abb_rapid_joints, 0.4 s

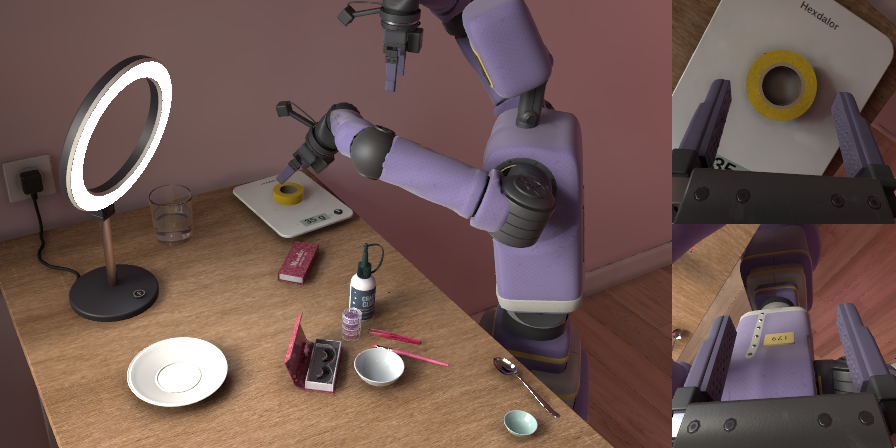R joints 150 23 -89 80 -47 115 -113, 322 -63 321, 0 0 -100, 0 -100 0, 68. L joints 116 1 -109 74 74 -57 -112, 515 -84 88, 59 -17 -79, -28 -96 0, 68. Torso joints 191. Camera 96 1264 859, 20 -82 -54, -97 -26 4
T_ROB_R: MoveAbsJ [149.6,23.0,-89.4,79.5,-47.0,114.6,-113.3], vmax, fine, tool0;
T_ROB_R: g_MoveTo 68.0;
T_ROB_L: MoveAbsJ [116.1,0.8,-109.2,74.4,73.6,-56.6,-112.3], vmax, fine, tool0;
T_ROB_L: g_MoveTo 68.0;
Set_torso [191.4];

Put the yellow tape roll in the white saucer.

T_ROB_L: MoveAbsJ [114.2,0.0,-110.0,73.0,72.0,-55.4,-111.9], vmax, fine, tool0;
